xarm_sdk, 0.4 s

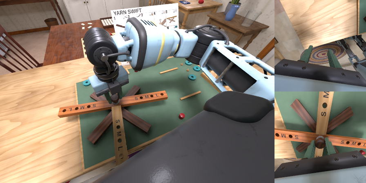R 452 -90 914, 1 -1 -100, 3 -100 1, 32. L 415 354 1025, 0 0 -100, -63 -77 0, 50. Base. Head -30 51. Camera 192 -38 1266, 54 -32 -78, -51 -86 0
right.set_servo_cartesian([452.5, -90.5, 913.9, 179.6, -0.5, 1.5])
right.set_gripper_position(249)
left.set_servo_cartesian([415.5, 354.0, 1025.3, -180.0, 0.0, -39.3])
left.set_gripper_position(390)
base.move(0.0, 0.0, 0.0)
head.move(-30.3, 51.3)

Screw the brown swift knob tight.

right.set_servo_cartesian([452.2, -89.3, 910.9, 180.0, -0.3, -34.5])
right.set_gripper_position(172)
left.set_servo_cartesian([415.2, 354.3, 1025.6, -180.0, 0.0, -39.3])
base.move(-0.1, 0.0, 0.0)
